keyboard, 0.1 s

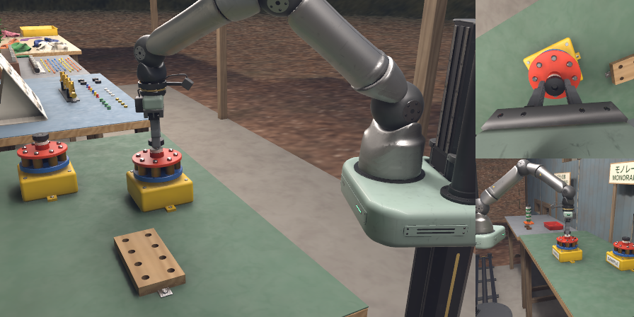R -209 365 1109, 0 100 0, 14 0 -99, 38. Base. Camera 527, 0 35 94, 100 0 0

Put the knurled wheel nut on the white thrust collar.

> d1 w1 q4 z10
